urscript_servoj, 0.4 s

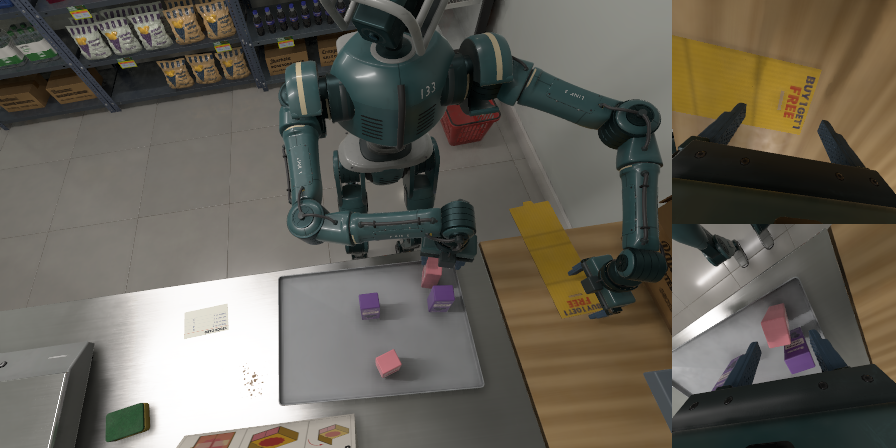R joints 80 4 -75 86 79 -102 -84, 432 56 158, 0 1 -100, 29 96 1, 68. L joints 87 54 -102 71 94 -77 -70, 524 405 55, -3 0 -100, 100 6 -3, 101. Torso joints 487. Base. Camera 727 -144 977, -47 -4 -88, 10 99 -10
servoj([1.3954, 0.0682, -1.3163, 1.4947, 1.3714, -1.7841, -1.4701]) # right
rq_move(98) # right
servoj([1.5186, 0.9503, -1.7861, 1.2466, 1.6340, -1.3413, -1.2189]) # left
rq_move(22) # left
set_torso([0.487])
set_base([0.000, 0.000, 0.0000])

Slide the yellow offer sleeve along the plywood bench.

servoj([1.3955, 0.0679, -1.3157, 1.4956, 1.3720, -1.7849, -1.4690]) # right
servoj([1.4825, 0.9542, -1.7863, 1.2372, 1.6262, -1.3063, -1.2181]) # left
set_base([0.000, 0.000, -0.0003])
